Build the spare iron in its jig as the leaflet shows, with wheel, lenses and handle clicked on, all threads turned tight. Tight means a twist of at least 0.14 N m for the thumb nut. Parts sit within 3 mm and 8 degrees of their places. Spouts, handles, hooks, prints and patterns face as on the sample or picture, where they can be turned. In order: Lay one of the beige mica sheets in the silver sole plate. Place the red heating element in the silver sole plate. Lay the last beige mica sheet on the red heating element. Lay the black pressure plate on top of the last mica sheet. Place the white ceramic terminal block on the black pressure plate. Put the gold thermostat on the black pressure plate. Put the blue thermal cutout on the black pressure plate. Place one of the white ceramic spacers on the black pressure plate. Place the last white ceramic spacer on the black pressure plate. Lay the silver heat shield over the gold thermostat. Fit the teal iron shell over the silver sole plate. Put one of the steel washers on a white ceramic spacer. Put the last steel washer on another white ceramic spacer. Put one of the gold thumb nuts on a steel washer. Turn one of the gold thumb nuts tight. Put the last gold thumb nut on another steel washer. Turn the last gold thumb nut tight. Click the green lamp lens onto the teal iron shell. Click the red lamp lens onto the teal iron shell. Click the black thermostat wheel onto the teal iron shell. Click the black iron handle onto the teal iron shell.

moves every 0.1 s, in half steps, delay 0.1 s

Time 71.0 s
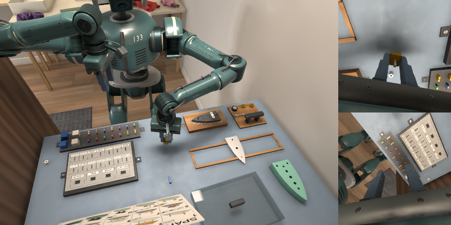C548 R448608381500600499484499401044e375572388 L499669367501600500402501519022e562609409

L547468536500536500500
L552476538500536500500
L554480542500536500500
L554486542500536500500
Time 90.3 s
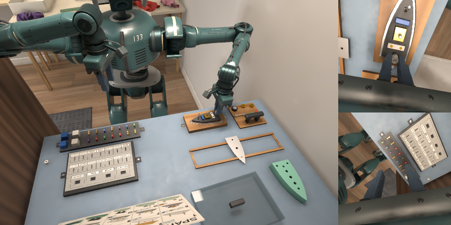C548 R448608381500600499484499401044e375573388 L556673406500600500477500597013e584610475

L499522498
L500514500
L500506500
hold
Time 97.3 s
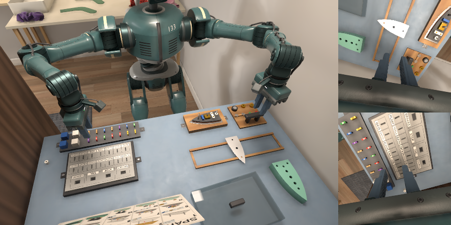C548 R425641350501600500511500401032e377601408 L581630371501600499463501593023e596596442

R418538440498496501500e496510502
R419538438498496501500e506512493
R419540438498494501500e512512488
R420540439498494501500e519512483
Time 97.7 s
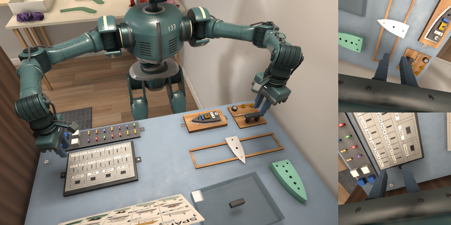C548 R406650337501600499515499401032e378603407 L581631371501600500463501593023e596596442

R419540442500496500500
R416544450498496501500
R417548467498494501500
R426550507498494501500
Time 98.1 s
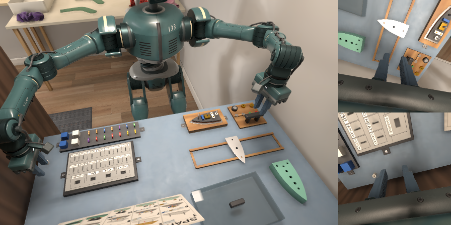C548 R386661326501600500519500402032e383607402 L581631371501600500463501593023e596596442

R443552548498496501500
R458546578500496500500
R475538590500496500500
R486530576500496500500
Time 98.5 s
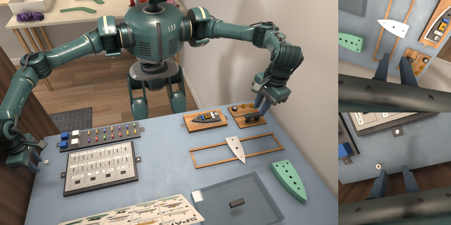C548 R377671343500600499522499402032e368611416 L581630371501600500463501593023e596596442

R492522556
R497510528
R500502509
hold
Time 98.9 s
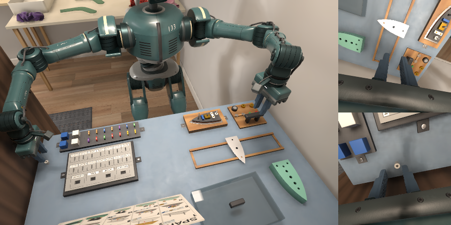C548 R376673349500600499522499403032e363611423 L581630371501600500463501593023e596596442

hold
R499514494
R498528490
R499536492
R501538497
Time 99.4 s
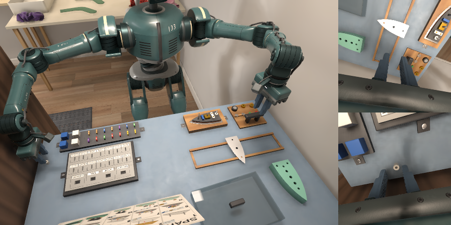C548 R376677347500600499523499403032e364613421 L581630371501600500463501593023e596596442

R500530500
R500520500
hold
R500502500
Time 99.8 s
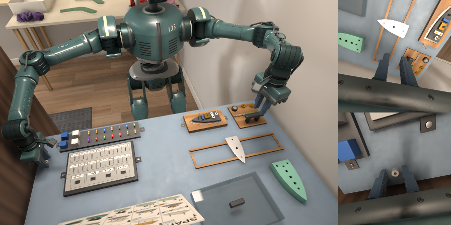C548 R376683347501600500523499403032e364614421 L581630371501600500463501593023e596596442

R500500500499498498493
hold
R500500500500500500493
hold
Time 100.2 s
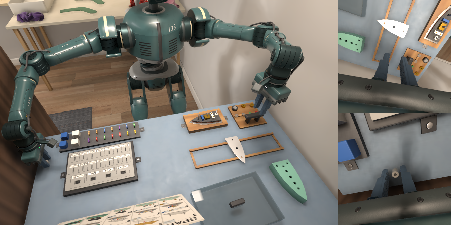C548 R376683347501600499523499403021e364614421 L581630371501600500463501593023e596596442

R500500500500500500493
hold
R500500500500500500495
hold
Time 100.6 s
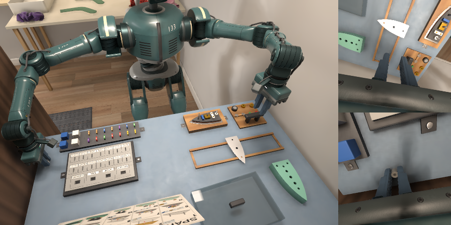C548 R376683347501600499523499403013e364614421 L581630371501600500463501593023e596596442

R500500500500500500495
R500500500500500500504
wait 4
R505478502
R518460505
R549458515
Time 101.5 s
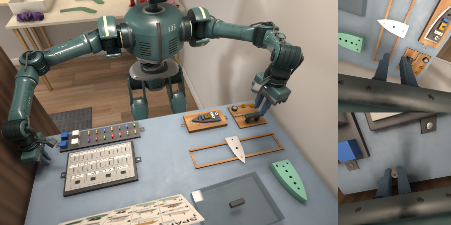C548 R378679348501600499523499403013e364613422 L581630371501600500463501593023e596596442

R577470525e494484505
R592480529
R598488533
R601492534
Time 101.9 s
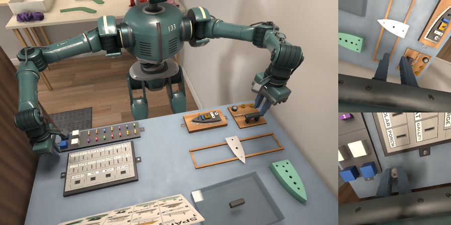C548 R394674353501600499523499403013e363611422 L581630371501600500463501593023e596596442

R600494532
R597494531
R598492533
R598492533
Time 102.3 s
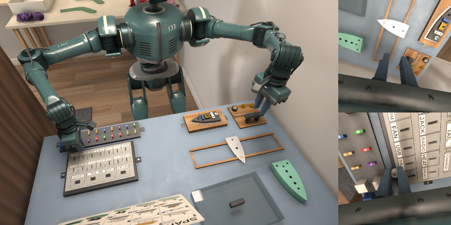C548 R419672362501600499523499403013e367611417 L581630371501600500463501593023e596596442

R597492531e531494462
R597494531e537494459
R598492533e544496456
R598494533e552498455
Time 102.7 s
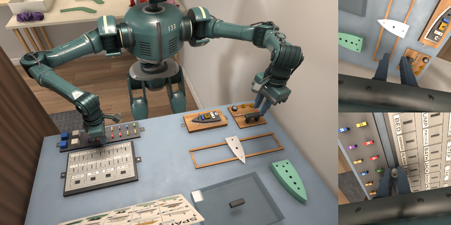C548 R438671368501600499523499403013e375610408 L581631371501600500463501593023e596596442

R600492532e558492454
R597492531e563496454
R597492531e566500457
R598494533e573500458
